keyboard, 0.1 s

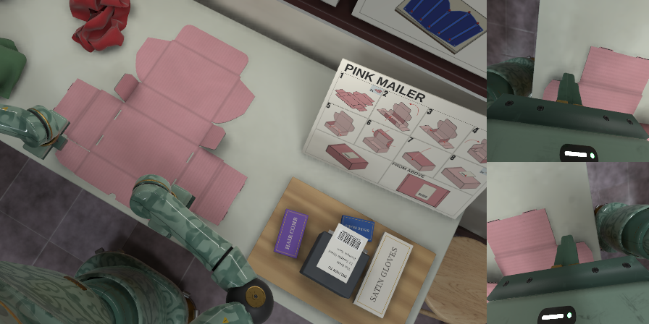R -156 1105 127, 23 97 -13, -52 1 -85, 0. L -507 1104 337, -23 96 14, 52 0 86, 0. Base. Camera 1135, -1 97 24, 100 1 0

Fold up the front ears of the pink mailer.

R> a1 f5 i1 j2 L> d1 f6 k1 l2
